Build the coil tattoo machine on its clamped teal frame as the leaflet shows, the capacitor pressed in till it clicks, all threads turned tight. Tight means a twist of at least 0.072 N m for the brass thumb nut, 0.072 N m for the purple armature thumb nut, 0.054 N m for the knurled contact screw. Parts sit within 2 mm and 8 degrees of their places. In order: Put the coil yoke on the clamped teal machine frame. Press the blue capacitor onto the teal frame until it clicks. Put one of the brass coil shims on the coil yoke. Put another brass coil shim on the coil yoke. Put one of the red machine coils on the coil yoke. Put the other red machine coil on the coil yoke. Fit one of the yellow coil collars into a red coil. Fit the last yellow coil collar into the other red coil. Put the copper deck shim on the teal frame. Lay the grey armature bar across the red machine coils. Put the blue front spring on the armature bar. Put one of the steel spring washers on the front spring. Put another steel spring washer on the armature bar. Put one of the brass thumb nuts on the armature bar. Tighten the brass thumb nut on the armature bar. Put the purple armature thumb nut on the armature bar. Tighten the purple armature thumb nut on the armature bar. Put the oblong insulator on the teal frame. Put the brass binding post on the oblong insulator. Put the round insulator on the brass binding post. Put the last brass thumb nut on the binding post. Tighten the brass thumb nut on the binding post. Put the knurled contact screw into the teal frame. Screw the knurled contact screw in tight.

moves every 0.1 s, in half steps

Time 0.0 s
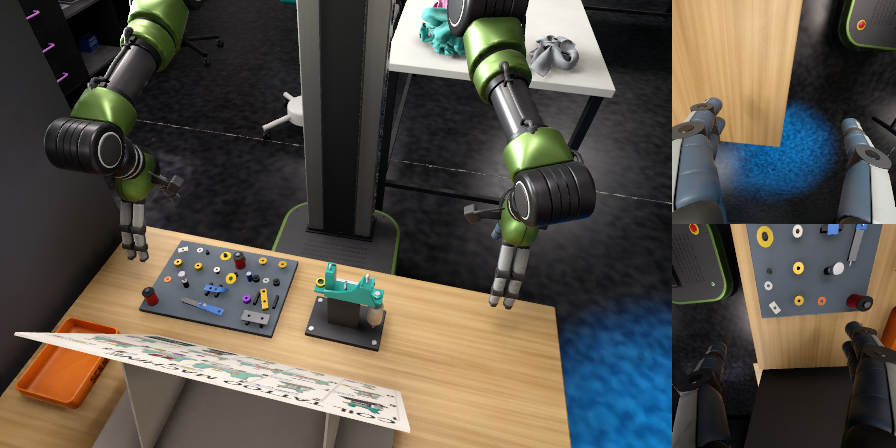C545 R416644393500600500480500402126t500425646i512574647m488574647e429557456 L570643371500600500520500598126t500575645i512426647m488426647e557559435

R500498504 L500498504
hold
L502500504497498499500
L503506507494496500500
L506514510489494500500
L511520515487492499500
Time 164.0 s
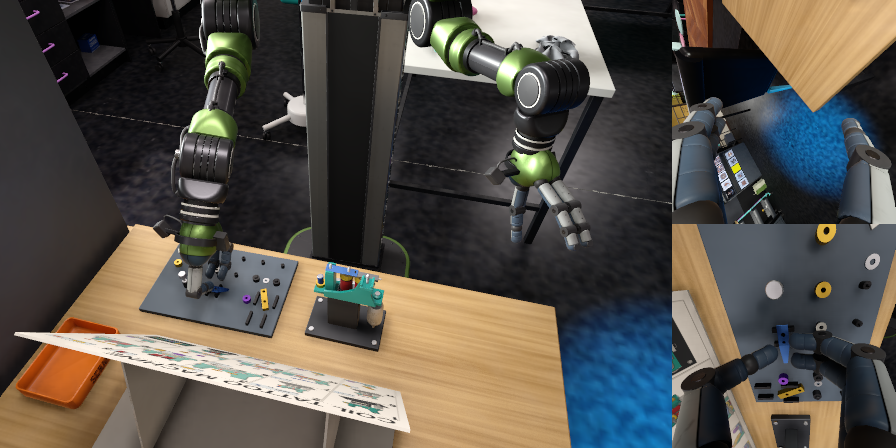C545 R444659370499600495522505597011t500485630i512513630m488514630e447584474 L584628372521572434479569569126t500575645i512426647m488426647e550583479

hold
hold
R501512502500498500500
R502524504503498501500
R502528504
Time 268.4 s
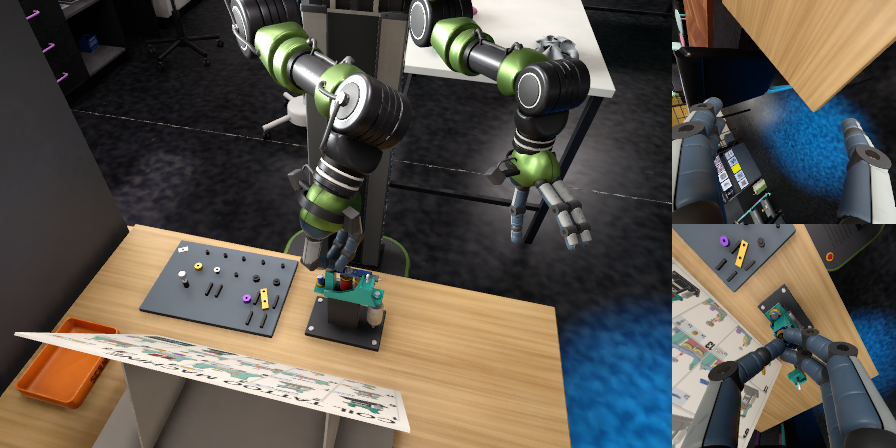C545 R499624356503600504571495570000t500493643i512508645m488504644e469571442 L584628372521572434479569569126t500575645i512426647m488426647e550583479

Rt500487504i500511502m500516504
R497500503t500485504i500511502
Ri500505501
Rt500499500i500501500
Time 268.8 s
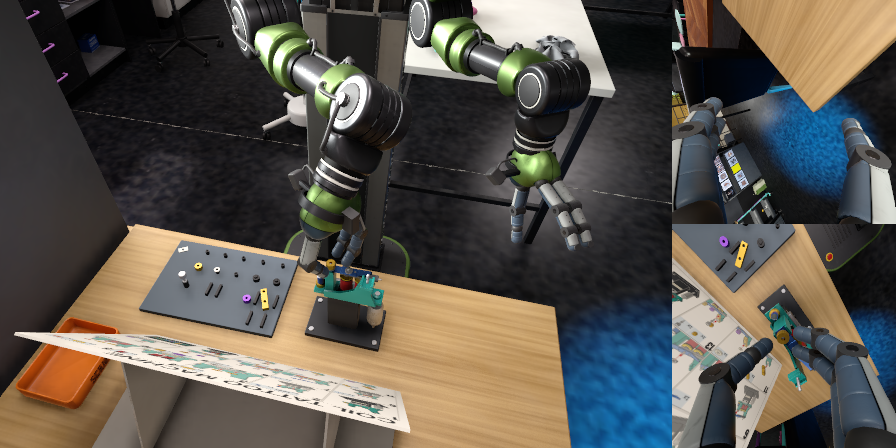C545 R499624356503600504571495570022t500478646i512519647m488517647e469572442 L584628372521572434479569569126t500575645i512426647m488426647e550583479

Rt500503499i500499500
hold
Ri500499500
hold
hold
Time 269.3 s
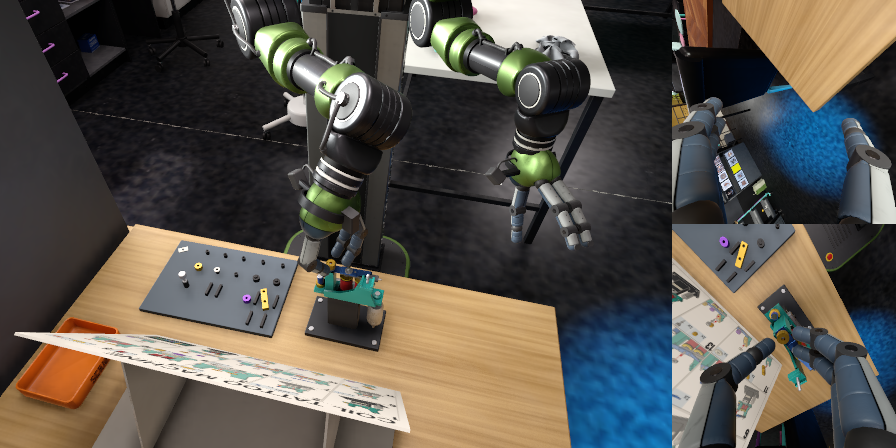C545 R499624356503600504571495570019t500482645i512518647m488517647e469572442 L584628372521572434479569569126t500575645i512426647m488426647e550583479

R500498504499462498500
R502498506499426498500
R501500508500398500500
R501500508500390500500
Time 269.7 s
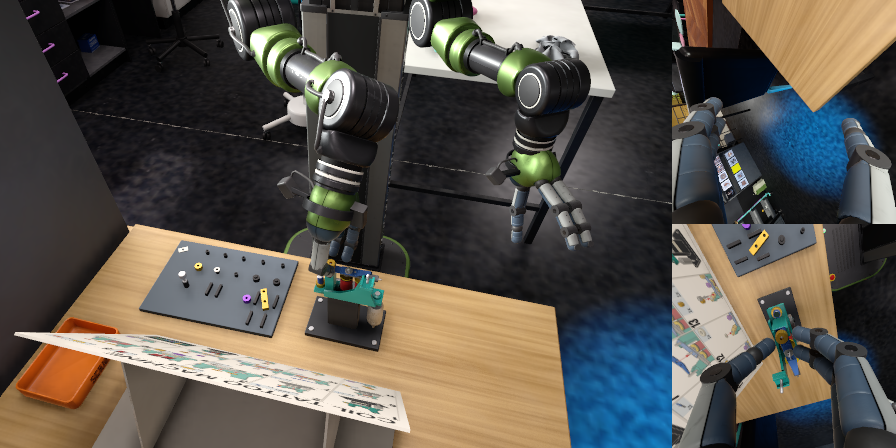C545 R499624356502600506538494592019t500482645i512517647m488517647e467574446 L584628372521572434479569569126t500575645i512426647m488426647e550583479

R499498507499388498500
R500498504497392499500i500499500m500499500
R497502503497422499500t500504499i500496499m500496499
R499506503t500503500i500496500m500497500
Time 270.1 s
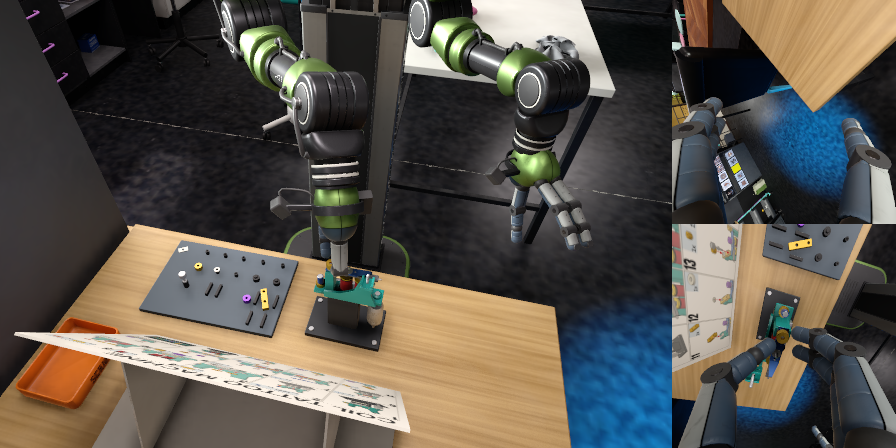C545 R499624357499600506483494598015t500483645i512516647m488515646e463576450 L584628372521572434479569569126t500575645i512426647m488426647e550583479

Rt500505500i500495500m500495500
Ri500495500m500496500
Rt500504500i500495500m500495500
Rt500499500i500499500m500495500
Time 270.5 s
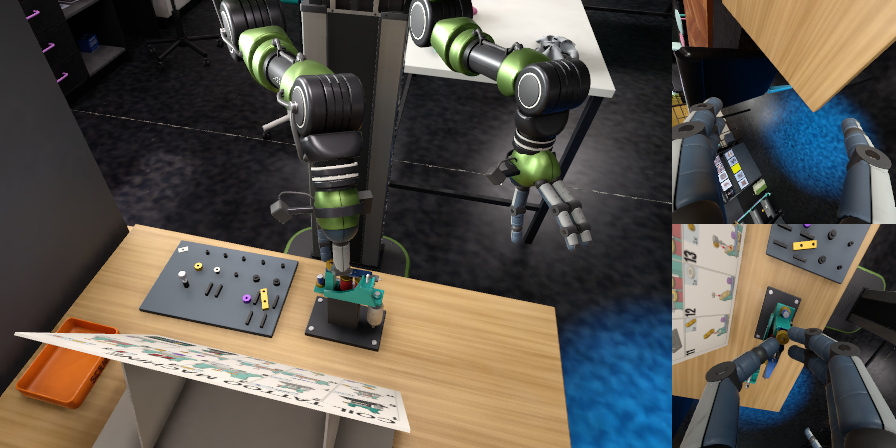C545 R499625357499600505480495598008t500486646i512512647m488510647e462577450 L584628372521572434479569569126t500575645i512426647m488426647e550583479

Rt500499500m500495500
Rm500495500
Rt500506498i500495498m500497499
Rt500516493i500487494m500491495
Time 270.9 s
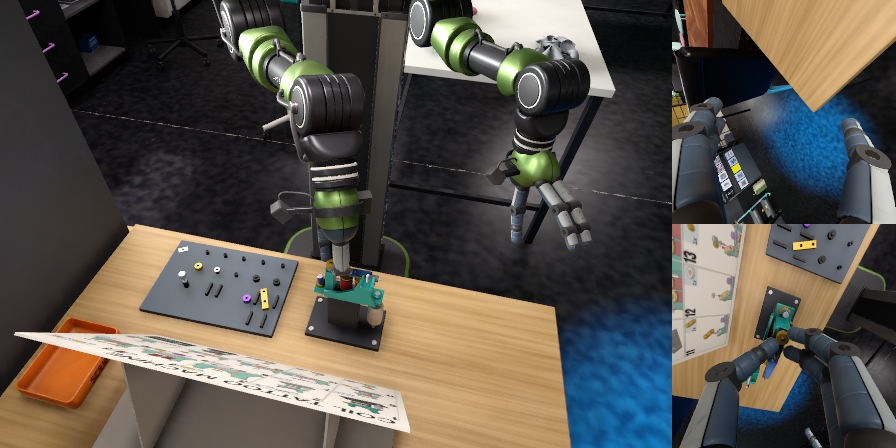C545 R499625357499600505480495598005t500487645i512512647m488505646e462577450 L584628372521572434479569569126t500575645i512426647m488426647e550583479

Rt500524487i500480490m500485491
Rt500525486i500478489m500484491
Rt500521488i500477489m500489494
Rt500517491i500475488m500491495
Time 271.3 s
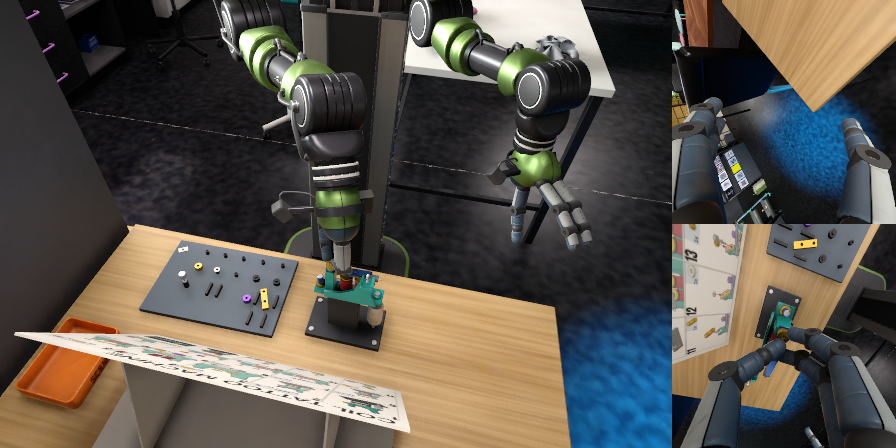C545 R500624357499600505480495598000t500493642i512512647m488498642e462577450 L584628372521572434479569569126t500575645i512426647m488426647e550583479

Rt500516492
R494502502500506500500
R494502502500536500500
R494502500500572500500
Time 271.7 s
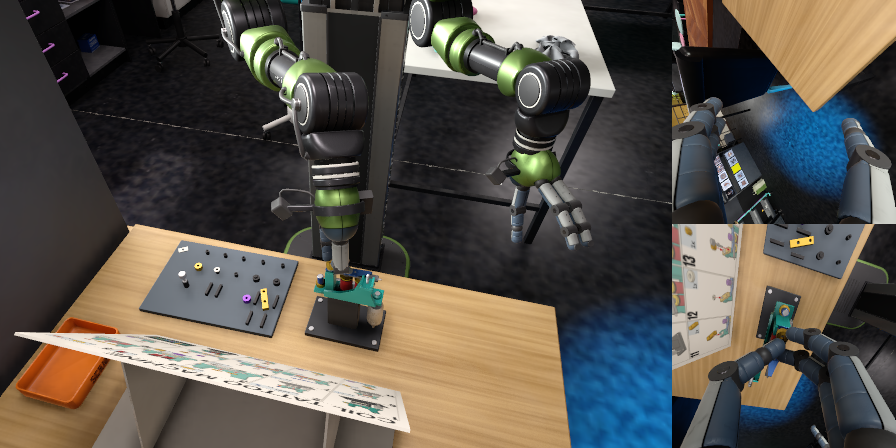C545 R500624357500600505490495599000t500493642i512510646m488498642e462577450 L584628372521572434479569569126t500575645i512426647m488426647e550583479

R493502499501600502500
R492504497501612502500
R488504496501614502500t500520489i500483492
R486506497501610502500
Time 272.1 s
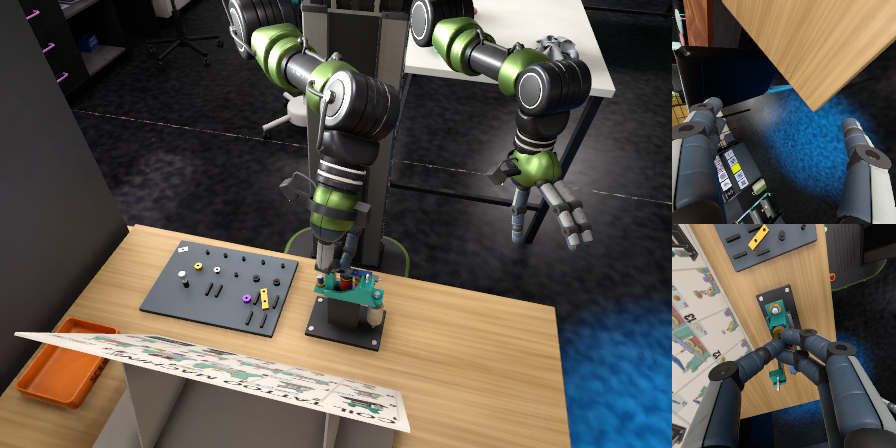C545 R500624356504600505550494587000t500492643i512505643m488497641e467574446 L585628372521572434479569569126t500575645i512426647m488426647e550583479

R485504500499580503500
hold
hold
R485506506t500518489
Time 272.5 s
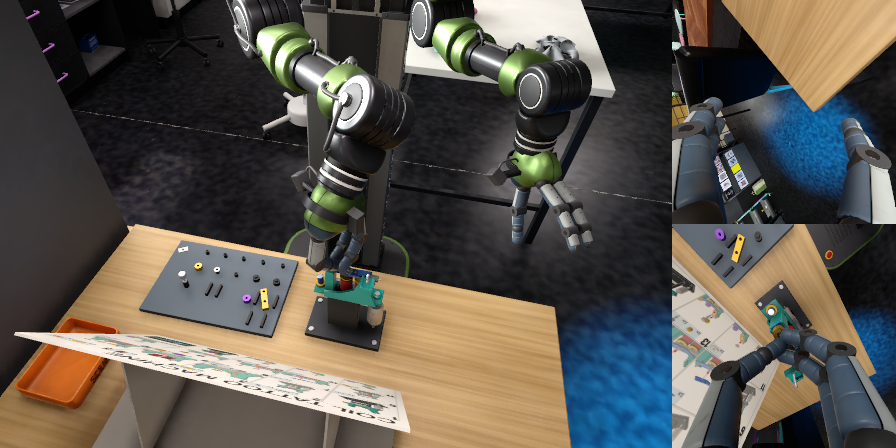C545 R500624355505600503571494571000t500494643i512505643m488498642e469572443 L584628372521572434479569569126t500575645i512426647m488426647e550583479

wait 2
R485504506t500516490i500487495m500493496
Rt500506496i500496499m500502500
R485500506501502502500t500495502i500506503m500512504
R485498506t500490503i500509504m500515505
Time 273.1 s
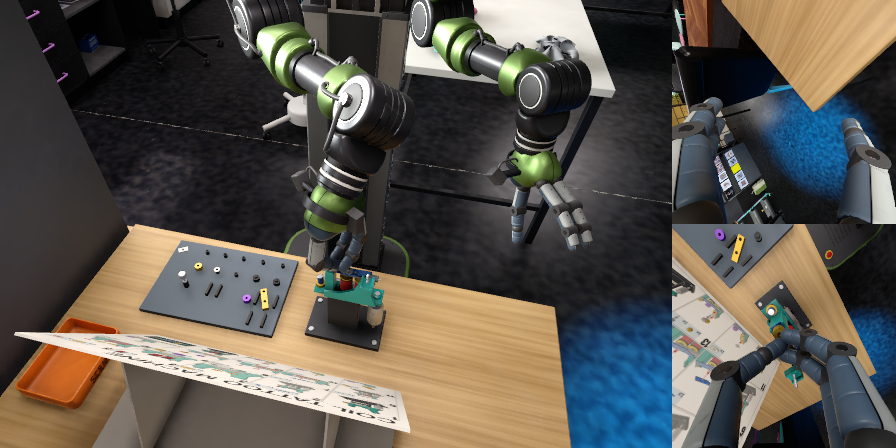C545 R500624355505600503571494571000t500494642i512505643m488502643e469572442 L584628372521572434479569569126t500575645i512426647m488426647e550583479

Rt500485503i500514504m500515504
Rt500483504i500515504
Rt500488502i500510502m500507501
Rt500498500i500502500m500503500
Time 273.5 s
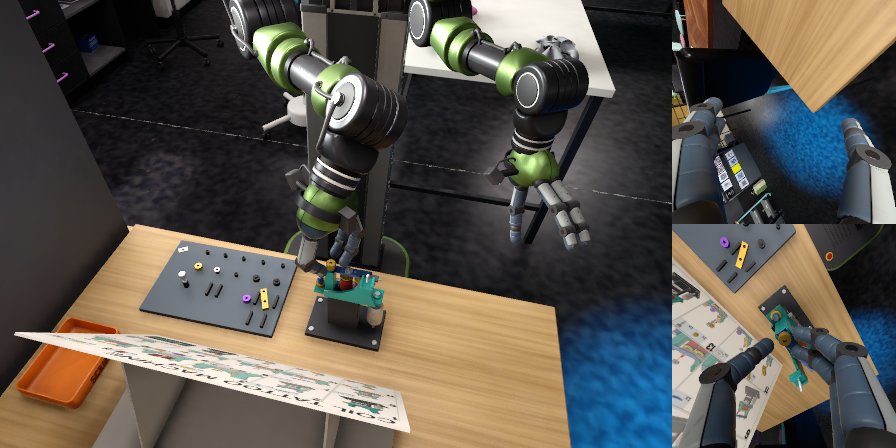C545 R498624356504600504571494570020t500480646i512518647m488515647e469572443 L583627372521572434479570569126t500575645i512426647m488426647e550583479

Rt500503499i500498499
hold
hold
hold
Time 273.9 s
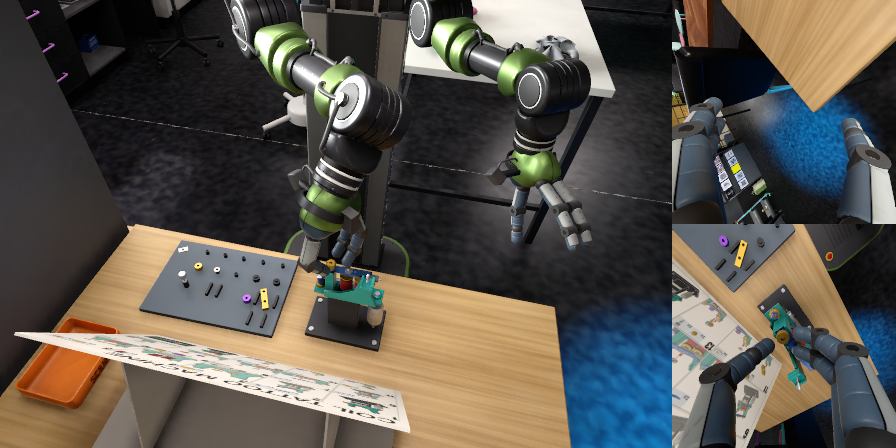C545 R499624356504600504571495570020t500481645i512518646m488517646e469572443 L584628372521572434479569569126t500575645i512426647m488426647e550583479

Ri500499500
hold
hold
hold
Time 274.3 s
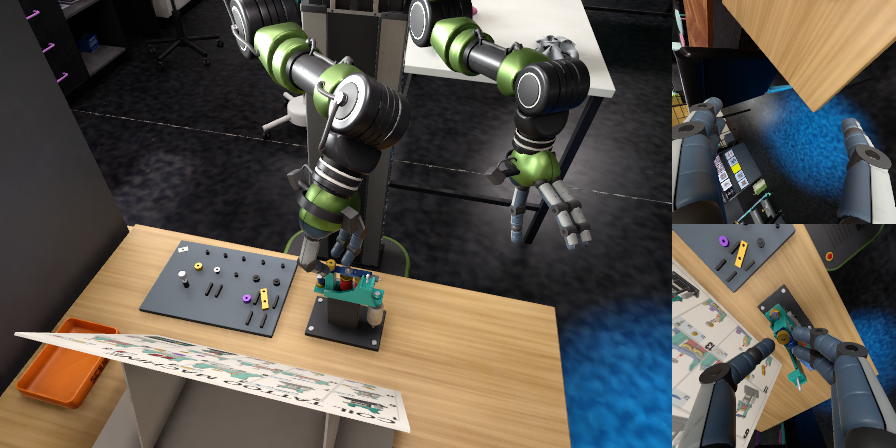C545 R498624356504600504571495570019t500481645i512517646m488517646e469572443 L584628372521572434479569569126t500575645i512426647m488426647e550583479

R502498504500468500500
R502498506500434500500
R500498506500408500500
R499498507500400500500
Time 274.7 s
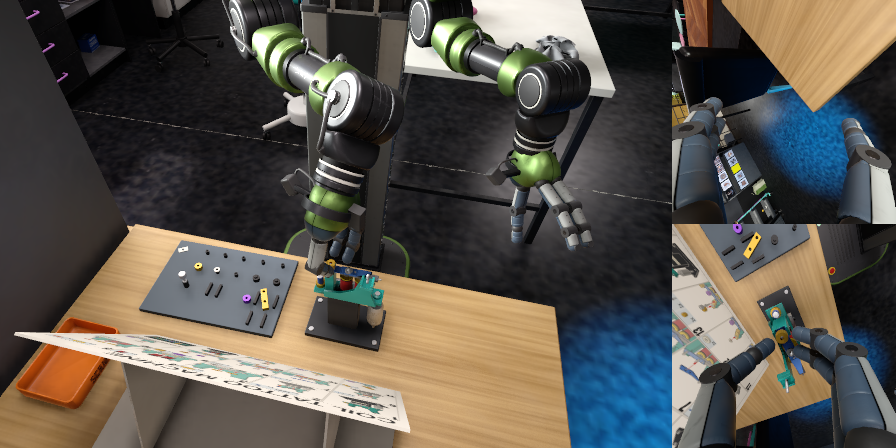C545 R499624356502600505548494587019t500481645i512517646m488517646e467574446 L584628372521572434479569569126t500575645i512426647m488426647e550583479

R499498507499398498500
R500500506499404498500
R500504504497432499500t500505499i500496499m500496499
R499504503497464499500t500503500i500497500m500497500
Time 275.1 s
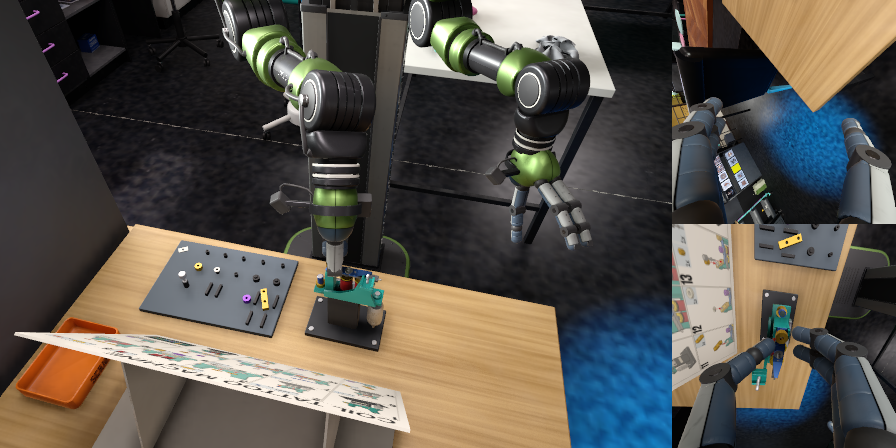C545 R499624357500600506496494600018t500482645i512517646m488517646e463576450 L584628372521572434479569569126t500575645i512426647m488426647e550583479

R499506503t500504500i500496500m500496500
Rt500503501i500496501m500496501
Rt500504500i500496500m500496500
Rt500499500i500495500m500495500
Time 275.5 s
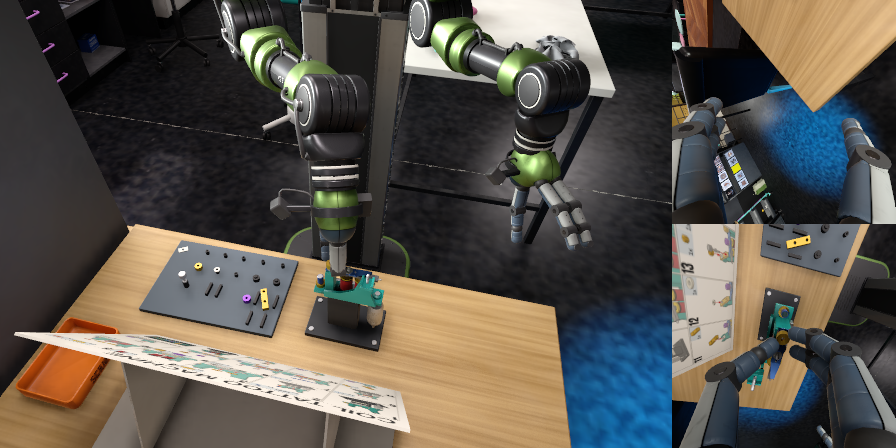C545 R499625357500600505491495599009t500486646i512513647m488512647e463576450 L584628372521572434479569569126t500575645i512426647m488426647e550583479

Rt500499500i500499500m500495500
Rm500495500
Rm500495500
Rt500507498i500493498m500496498
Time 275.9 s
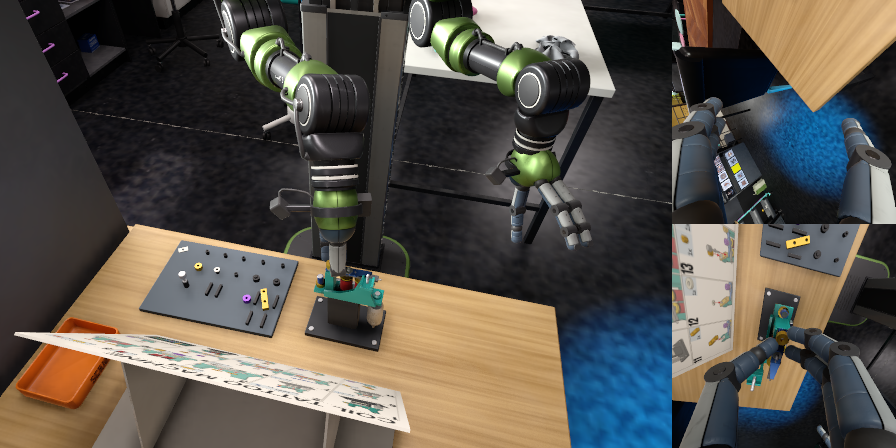C545 R499625357500600505491495599008t500485646i512512647m488507647e463576450 L584628372521572434479569569126t500575645i512426647m488426647e550583479

Rt500517492i500485494m500490494
Rt500525486i500479489m500484490
Rt500524486i500478488m500485491
Rt500522488i500477488m500490495
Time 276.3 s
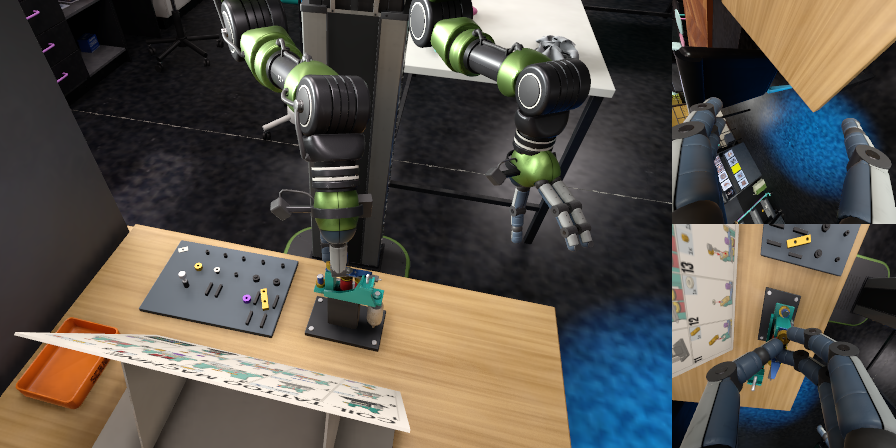C545 R499625357500600505491495599000t500491642i512512647m488497641e463576450 L584628372521572434479569569126t500575645i512426647m488426647e550583479

Rt500518490i500475487
Rt500516492
Ri500475487
R497502503500506500500
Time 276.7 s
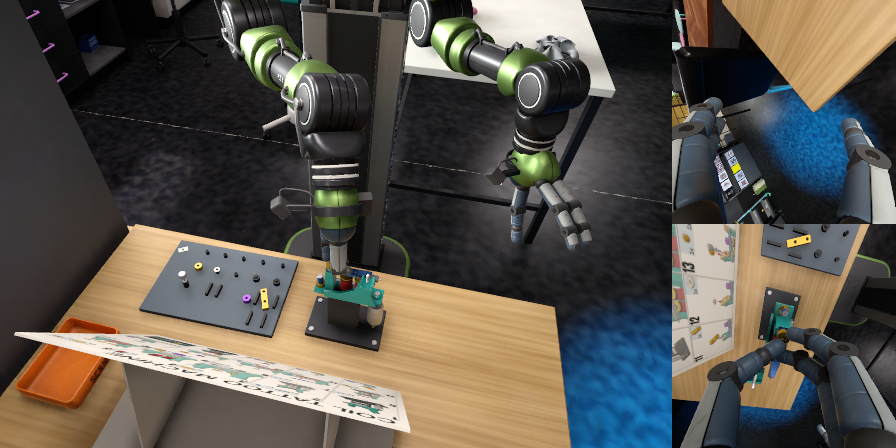C545 R499624357500600505491495599000t500493642i512511647m488497641e463576450 L584628372521572434479569569126t500575645i512426647m488426647e550583479

R496502502500532500500
R496502500501564502500
R496502500503588501500
R493502499501600502500
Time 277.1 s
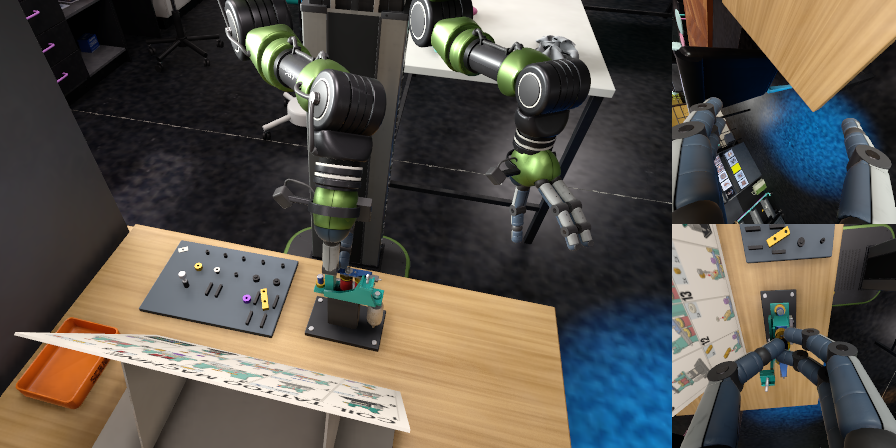C545 R500624356502600505526494597000t500492642i512507645m488497641e465575448 L584628372521572434479569569126t500575645i512426647m488426647e550583479

R490504498500604500500
R488506498501598502500i500484493m500494497
R489506500501572502500t500519490m500493496
hold
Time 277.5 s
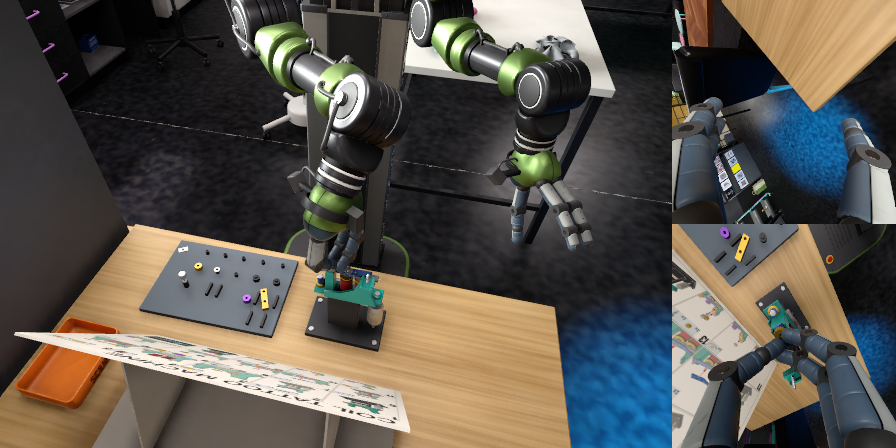C545 R500624355504600504569494573000t500492643i512506644m488497641e469572443 L584628372521572434479569569126t500575645i512426647m488426647e550583479

Rt500519489i500483493m500492496
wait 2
R490506506i500484493
R490504506t500513493i500489496m500498498
R490502506t500501499i500499500m500509502
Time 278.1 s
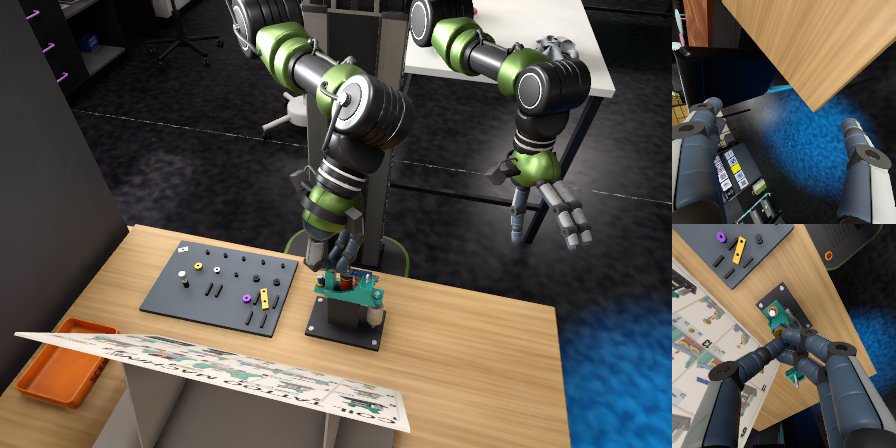C545 R500624355504600504571494570000t500493643i512506644m488498642e469571442 L584628372521572434479569569126t500575645i512426647m488426647e550583479

R490500506t500493502i500508502m500517504
Rt500488503i500511503m500518505
Rt500487504i500513503
Rt500490503
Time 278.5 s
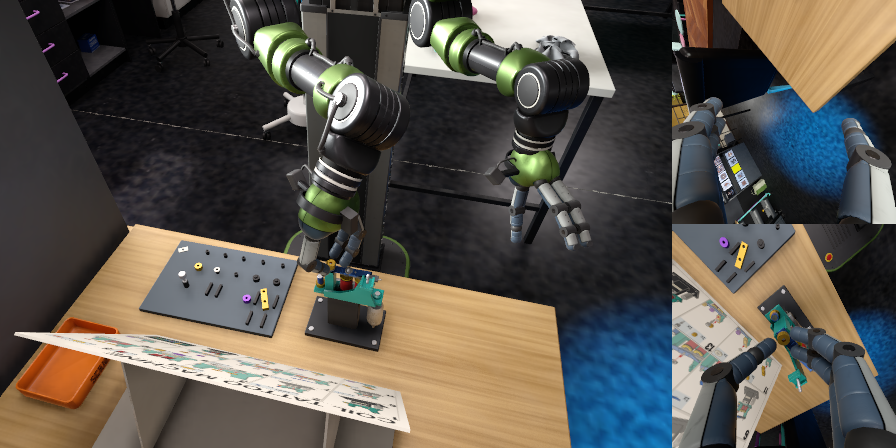C545 R498624356504600504571494570018t500481646i512517647m488515647e469572443 L584628372521572434479569569126t500575645i512426647m488426647e550583479

Rt500497500i500503500
Rt500501500i500499500m500501500
Rt500503499
hold
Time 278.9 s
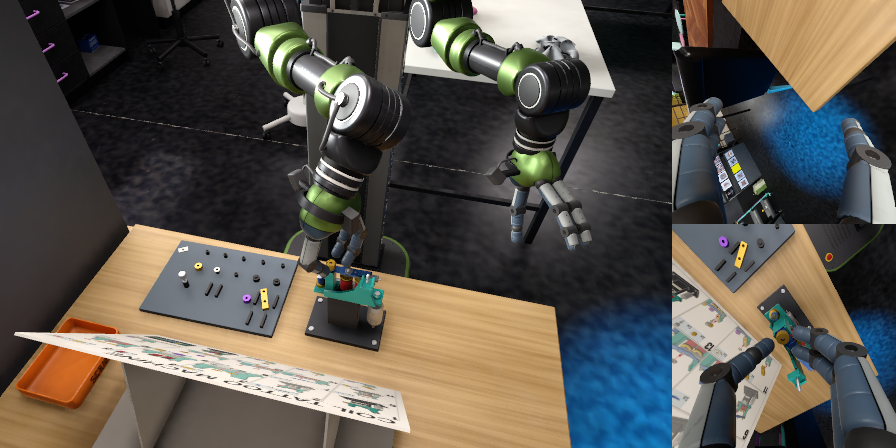C545 R499624356504600504571495570019t500481646i512517647m488517647e469572443 L584628372521572434479569569126t500575645i512426647m488426647e550583479

hold
hold
R500498504499464498500
R502498506499426498500
R500498506500398500500
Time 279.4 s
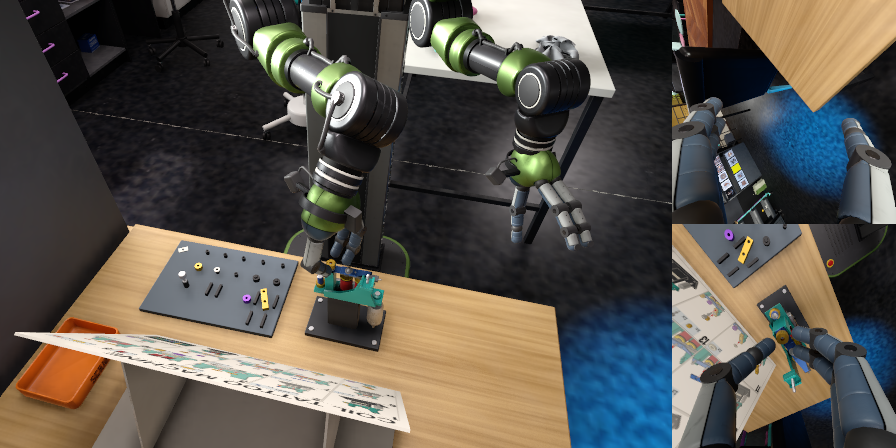C545 R499624356503600505559494581018t500482645i512517647m488517647e468573444 L584628372521572434479569569126t500575645i512426647m488426647e550583479

R500498506498390501500
R499498507497388499500
R500500506497392499500i500498500m500499500
R498502505497422499500t500504499i500496499m500497499
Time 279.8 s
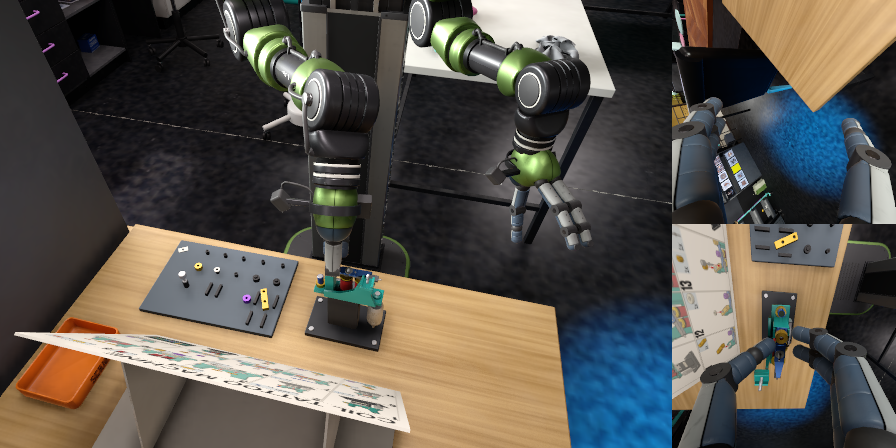C545 R499624357500600506498494600018t500482645i512517647m488517647e463576449 L584628372521572434479569569126t500575645i512426647m488426647e550583479

R499506503t500503500m500496500
Rt500505500i500494500m500495500
Rt500504500m500496500
Rt500505500i500495500m500495500
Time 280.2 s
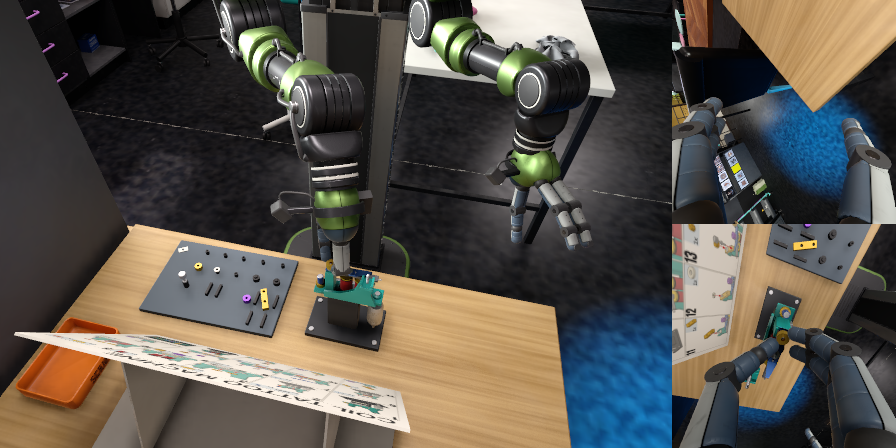C545 R499625357499600505480495598009t500486645i512512647m488512647e462577451 L584628372521572434479569569126t500575645i512426647m488426647e550583479

Rt500499500i500500499m500495500
Rt500499500m500495500
Rm500495500
Rt500507497i500494498m500496498
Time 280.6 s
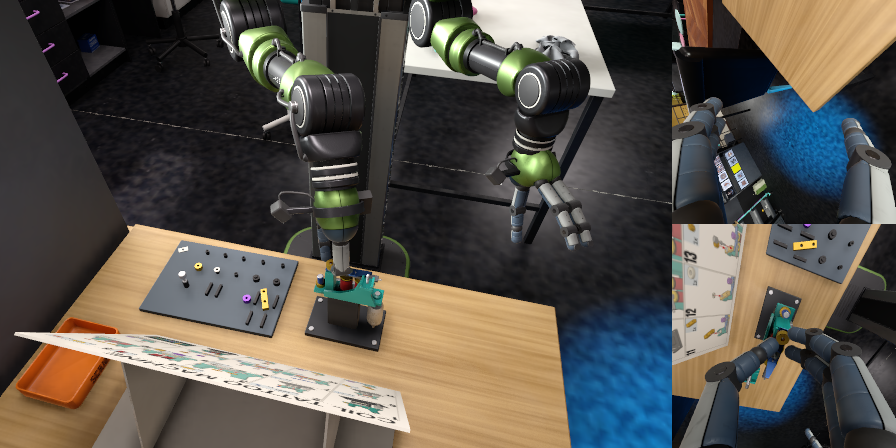C545 R499625357499600505480495598008t500486646i512513647m488507647e462577451 L584628372521572434479569569126t500575645i512426647m488426647e550583479

Rt500517493i500486495m500490495
Rt500524488i500480492m500486492
Rm500488493
Rt500522487i500478489m500490494
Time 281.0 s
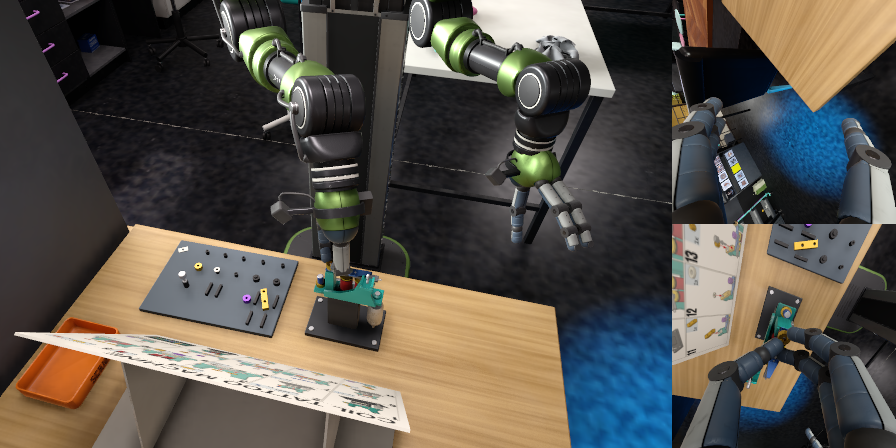C545 R499625357499600505480495598000t500491644i512512647m488498642e462577450 L584628372521572434479569569126t500575645i512426647m488426647e550583479

Rt500521488i500477488
Ri500476488
R496502506502506499500t500517491i500476488
R497506503502536499500t500520489i500482492
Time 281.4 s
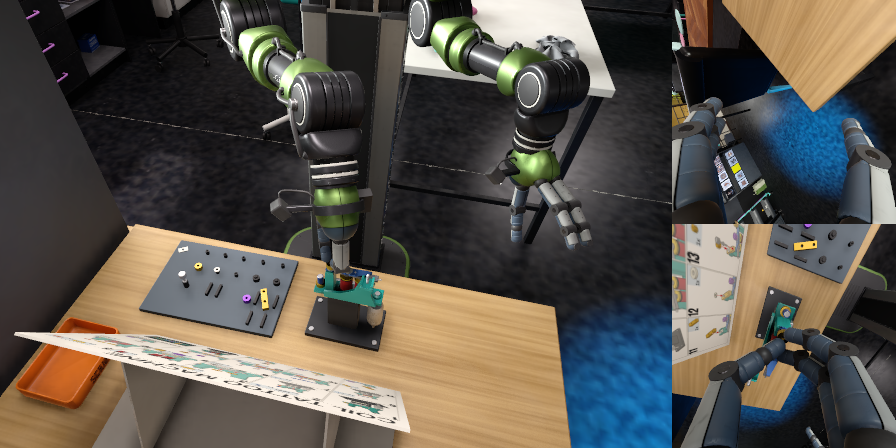C545 R499624357499600505481495598000t500493642i512509645m488498642e462577450 L584628372521572434479570569126t500575645i512426647m488426647e550583479

R496506502502572499500i500481492
R496506500500600500500
R496506500501612502500
R496508500501614502500i500482491
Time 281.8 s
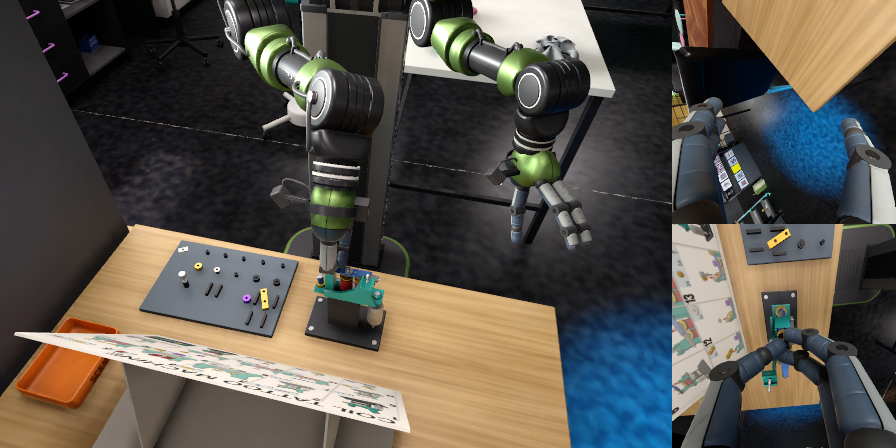C545 R499624356502600505528495596000t500493642i512508646m488498642e465575448 L584628372521572434479569569126t500575645i512426647m488426647e550583479

R496508500500610500500
R496508502500580500500
hold
hold
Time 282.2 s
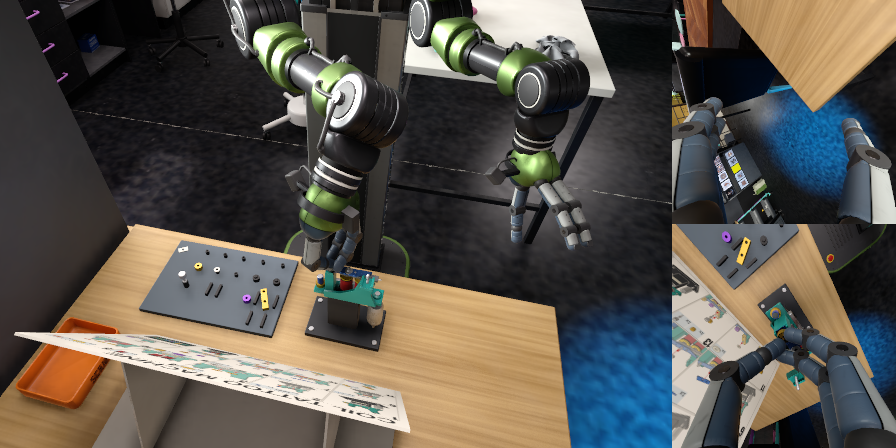C545 R498624355504600504569494572000t500493642i512509646m488498642e469572443 L584628372521572434479569569126t500575645i512426647m488426647e550583479

R498508505501506502500
hold
hold
hold
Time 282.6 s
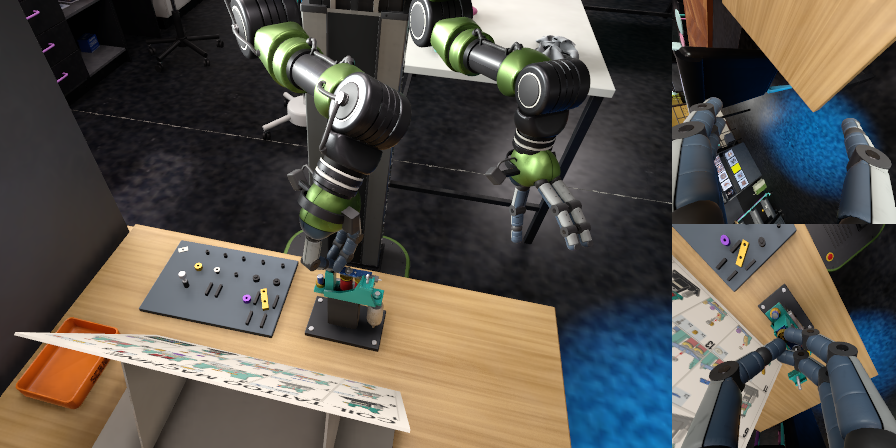C545 R499624355503600504571495570000t500493642i512509646m488498642e469571442 L584628372521572434479569569126t500575645i512426647m488426647e550583479

Rt500517491i500483492m500493497
R498506505t500507496i500492496m500503500
R498504505t500496502i500502500m500513504
R498500505t500491503i500506501m500516505
Rt500487503i500510501m500516504
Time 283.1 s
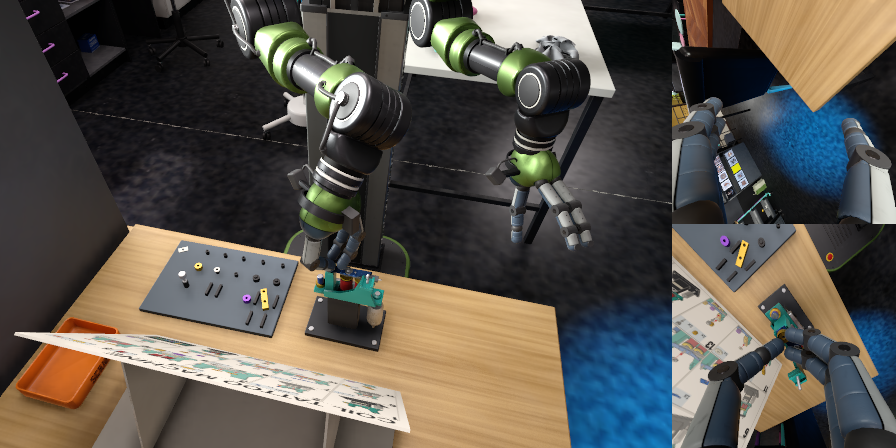C545 R498624356503600504571495570004t500489644i512511646m488510645e469572442 L584628372521572434479569569126t500575645i512426647m488426647e550583479

Rt500486503i500510501
Ri500505501
Rt500499500i500501500
Rt500502500i500499500
hold
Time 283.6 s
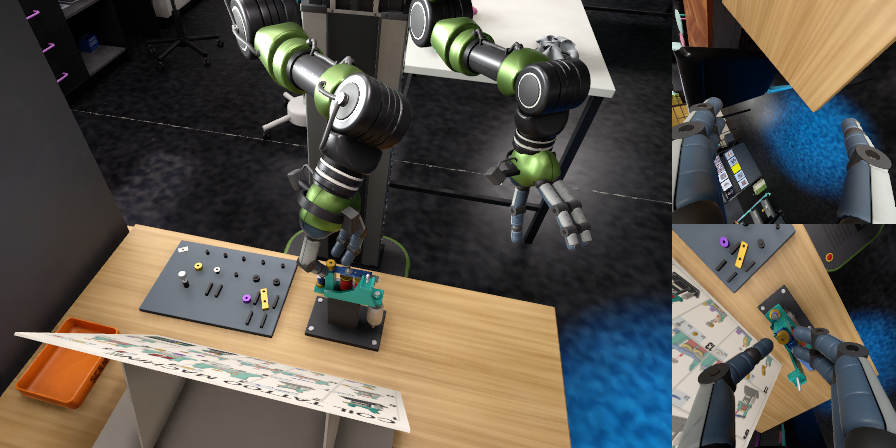C545 R498624356503600504571495570021t500480646i512518647m488517646e469572443 L584628372521572434479569569126t500575645i512426647m488426647e550583479

Rt500502500
hold
hold
R502498504499468498500
R502498506499434498500
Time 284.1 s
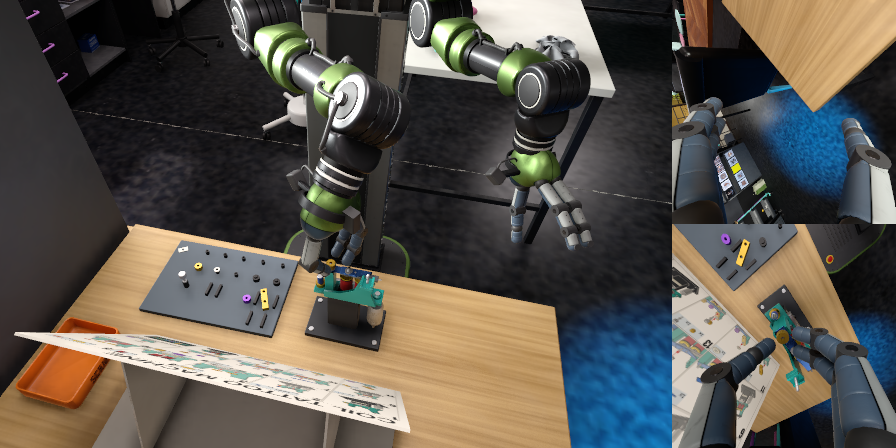C545 R499624356503600504565494576018t500482646i512517646m488517646e469572443 L584628372521572434479569569126t500575645i512426647m488426647e550583479

R500500506500408500500
R499500507500400500500
R499498507499398498500
R500498506497404499500
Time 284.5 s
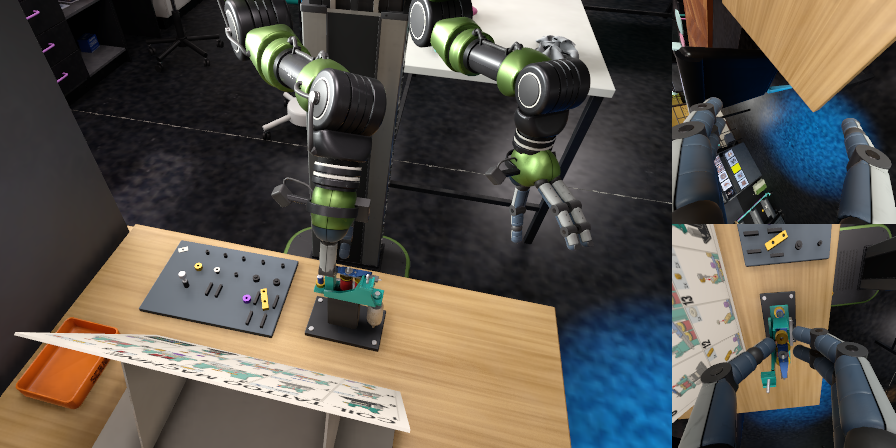C545 R499624357501600506513494599018t500482646i512517646m488517646e465575448 L584628372521572434479569569126t500575645i512426647m488426647e550583479

R500502504497432499500t500505498i500497499m500497499
R499506503t500504500i500497500m500497500
Rt500505500i500496500m500496500
Ri500496501m500497501
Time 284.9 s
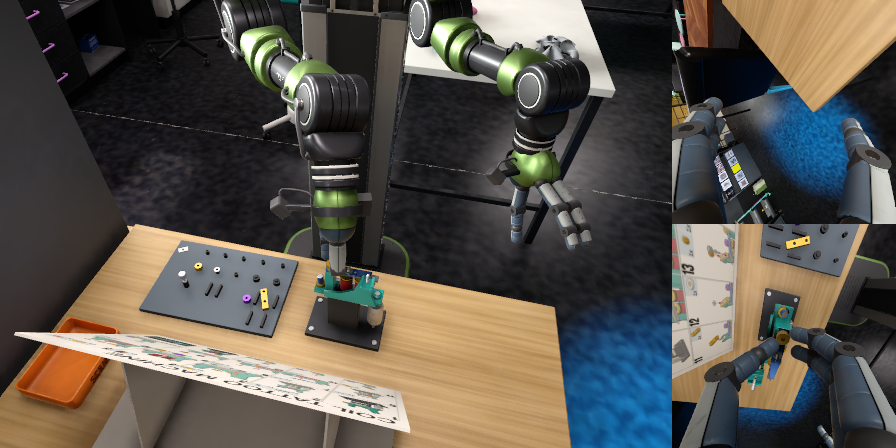C545 R499625357499600505491495599012t500486645i512515646m488514646e463576450 L584628372521572434479569569126t500575645i512426647m488426647e550583479

Rt500499500i500496500m500496500
Rt500499500i500495500m500495500
Ri500495500m500495500
Ri500499500m500495500
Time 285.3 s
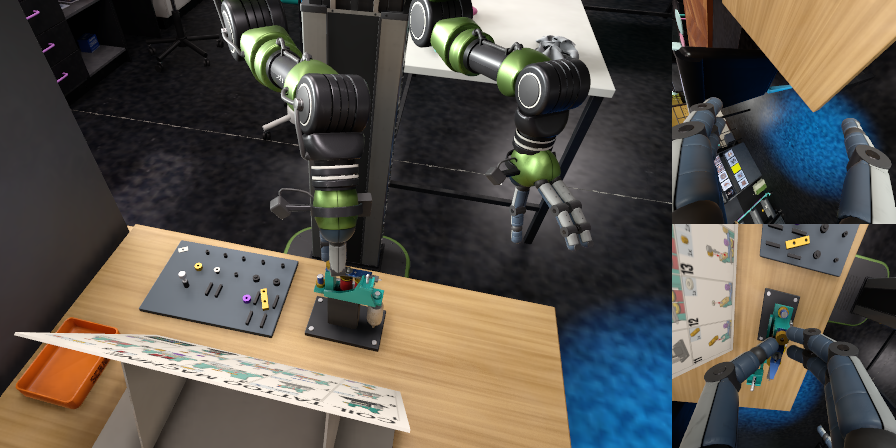C545 R499625357499600505491495599008t500485645i512511647m488509647e463577450 L584628372521572434479569569126t500575645i512426647m488426647e550583479

Rm500495500
Rt500504498i500495498m500497499
Rt500514494i500487495m500491496
Rt500523488i500480491m500485491
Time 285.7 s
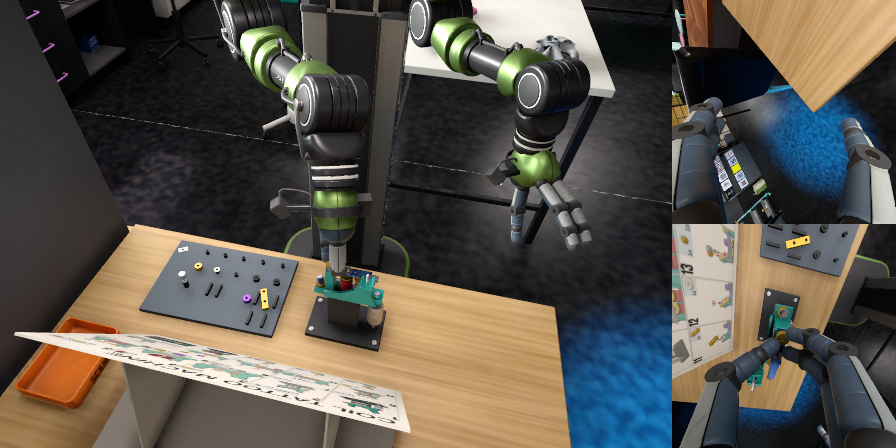C545 R499625357499600505491495599002t500488644i512510647m488502645e463576450 L584628372521572434479569569126t500575645i512426647m488426647e550583479

Rt500524487i500478489m500484491
Ri500477488
Rt500520490i500475488m500492496
R498502505500498500500t500518491i500477489
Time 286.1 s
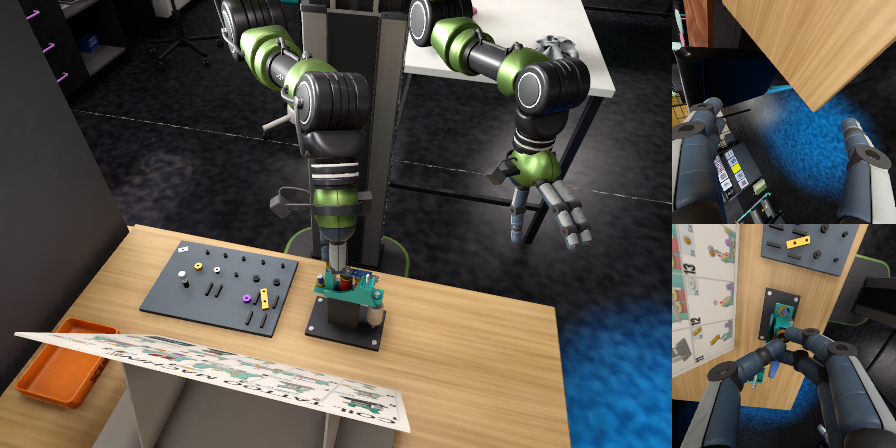C545 R499624357500600505491495599000t500492642i512509646m488497641e463576450 L584628372521572434479570569126t500575645i512426647m488426647e550583479

Rt500519490i500479490
R499506503500504500500t500519490i500483492m500493496
R498506501502532499500t500514493i500485493m500496498
R497506499502564499500t500510496i500488495m500499500
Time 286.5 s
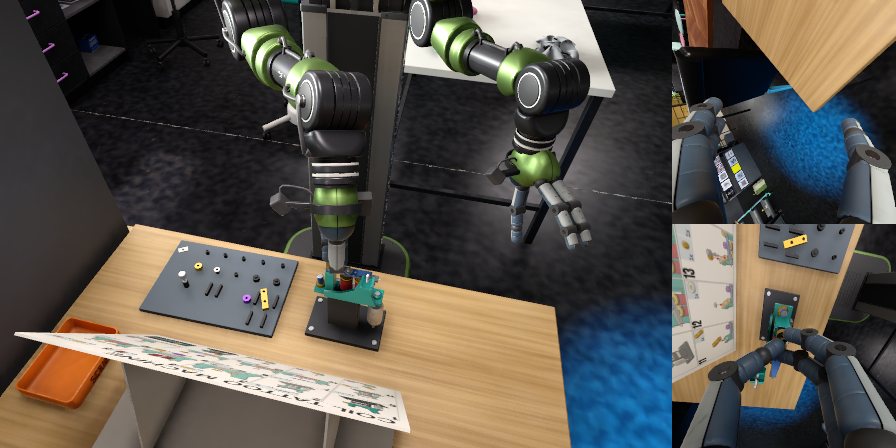C545 R499624357500600505495495600000t500492643i512508646m488497642e463576450 L584628372521572434479570569126t500575645i512426647m488426647e550583479

R496506500500590500500t500508497i500490496m500500501
R495508498500600500500
R493508499501604502500
R491508499501598502500
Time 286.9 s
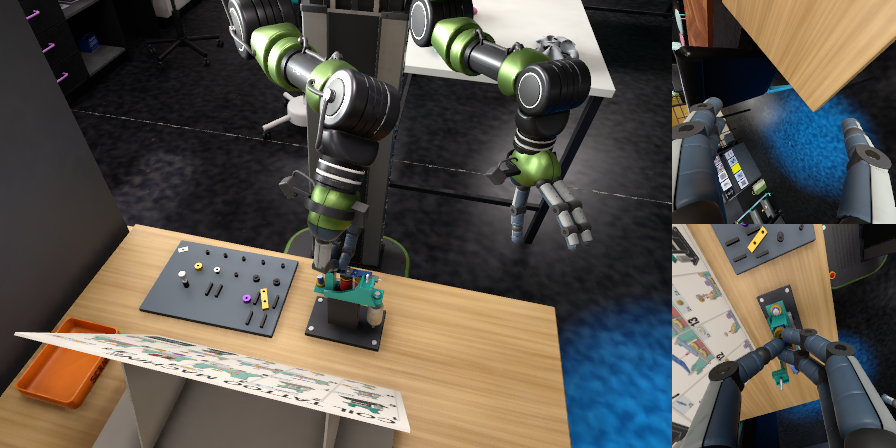C545 R500624356504600505552494585000t500492643i512506645m488499643e467574446 L584628372521572434479569569126t500575645i512426647m488426647e550583479

R489508500499572503500
Rt500510495i500490497m500497498
hold
Rt500511494i500489497m500496498
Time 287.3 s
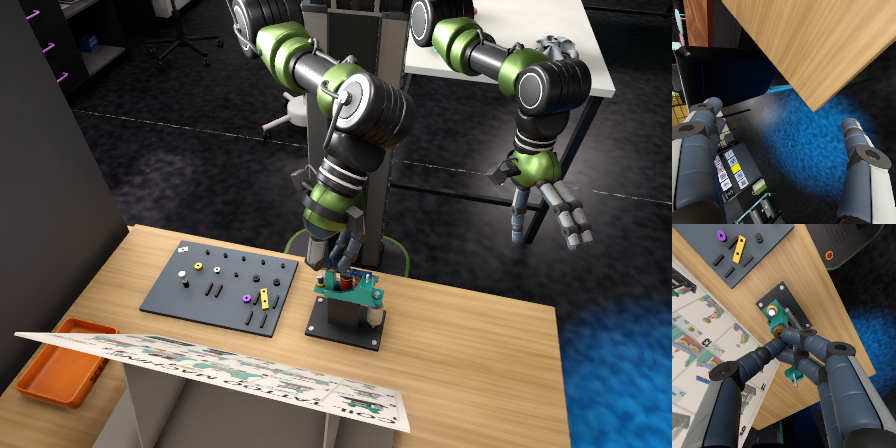C545 R500624355504600503571495571000t500492643i512506644m488498643e469572442 L584628372521572434479569569126t500575645i512426647m488426647e550583479

Rt500512493i500489496
Rt500513493i500488496m500495498
Rt500511494i500490497m500497498
R487508505501502502500t500505498i500497500m500504501
R487506505t500496501i500506502m500513503
R487502505t500492502i500509503m500516504
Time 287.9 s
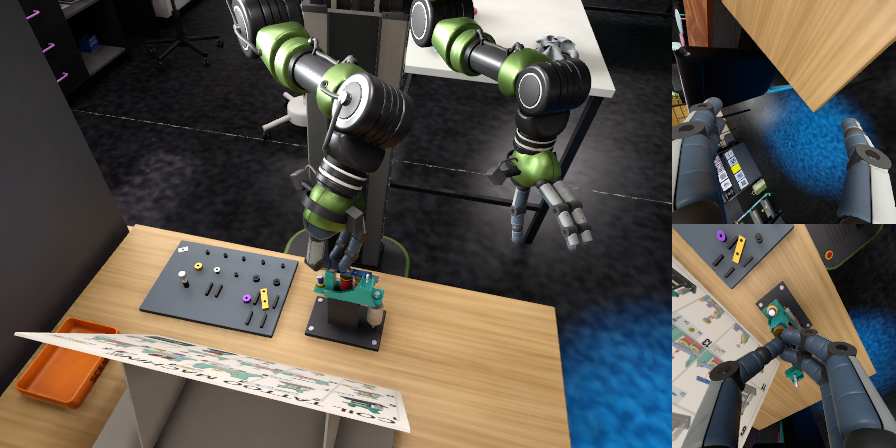C545 R500624355504600503571494570000t500492643i512507644m488504644e469571442 L584628372521572434479569569126t500575645i512426647m488426647e550583479

Rt500488502i500512503m500515503
Rt500488502i500512502
Rt500493501i500506501
R502496504t500499500i500501500m500502500
